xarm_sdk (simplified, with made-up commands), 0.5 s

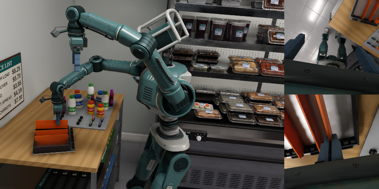R 555 -223 87, 0 0 -100, -2 -100 0, 3. L 481 124 520, 0 0 -100, 0 -100 0, 110. Base. Camera 573 1338 850, -29 -89 -35, -96 28 7
right.set_servo_cartesian([555.3, -222.5, 87.4, -179.9, 0.0, -0.9])
right.set_gripper_position(24)
left.set_servo_cartesian([481.0, 123.7, 520.4, 180.0, 0.0, 0.0])
left.set_gripper_position(850)
base.move(0.0, 0.0, 0.0)

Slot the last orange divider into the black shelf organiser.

right.set_servo_cartesian([554.1, -223.4, 68.0, -179.9, 1.8, -0.9])
right.set_gripper_position(0)
left.set_servo_cartesian([480.9, 123.9, 520.2, 180.0, 0.0, 0.0])
base.move(-0.1, 0.0, 0.0)
